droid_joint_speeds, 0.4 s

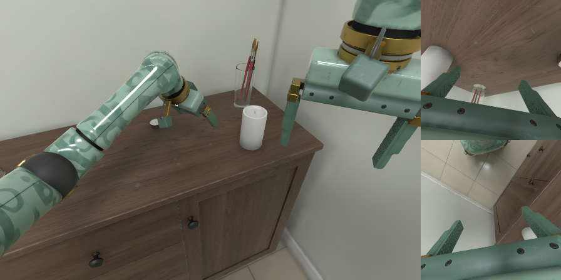R joints 129 17 -93 93 -103 114 -142, 474 -36 260, 0 0 -100, 0 100 0, 110. L joints 66 31 -32 81 74 -99 41, 699 274 89, 52 -14 -84, 22 97 -2, 109. Torso joints 231. Camera 193 31 473, 71 28 -65, 37 -93 0

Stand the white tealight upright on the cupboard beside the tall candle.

[0.00, 0.00, 0.00, 0.00, 0.00, 0.00, 0.00, 0.00, 0.17, 0.11, 0.04, -0.66, 0.10, -0.14, -0.18, 0.29, 0.000]
